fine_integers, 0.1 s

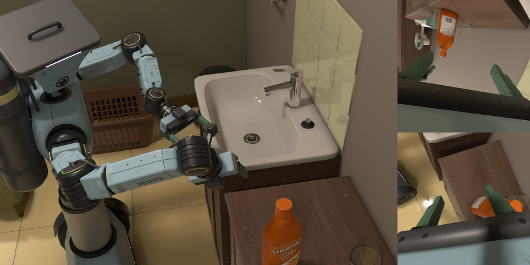R 394 -584 300, 47 36 -80, 86 -38 33, 80. L 414 -275 185, 43 -87 -25, 90 44 0, 110. Camera 104 -1406 1141, 21 76 -62, 95 -31 -6
39418,-58368,30003,-24038,-17323,-9842,8000,41351,-27529,18456,10036,16130,-7750,11000

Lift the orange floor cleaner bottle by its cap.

40026,-59698,30277,-25223,-15165,-10362,8000,41382,-27466,18471,10029,16138,-7748,11000
